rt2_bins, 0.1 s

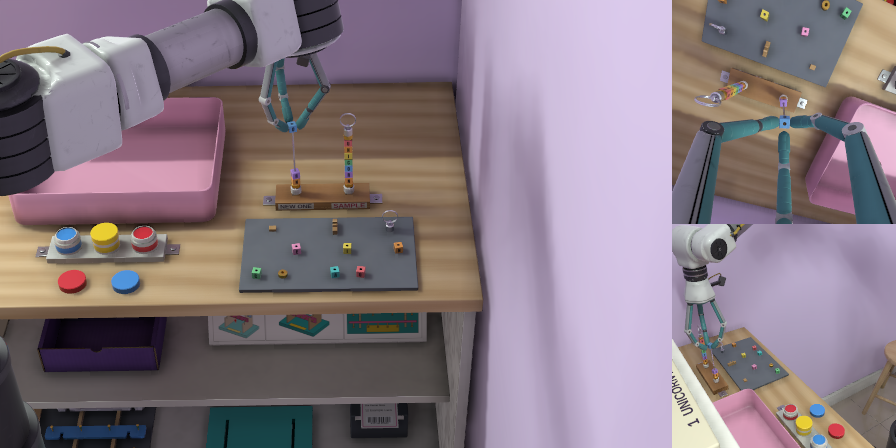R 656 -6 163, -1 1 -100, -47 88 1, 13, tips 0 -13 200, 12 8 199, -10 6 199. Base. Camera -436 -1002 1231, 58 48 -66, 63 -78 -2

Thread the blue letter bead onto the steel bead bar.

0 128 128 123 128 128 128 238 128 128 128 128 128 128 128 128 128 128 128 128
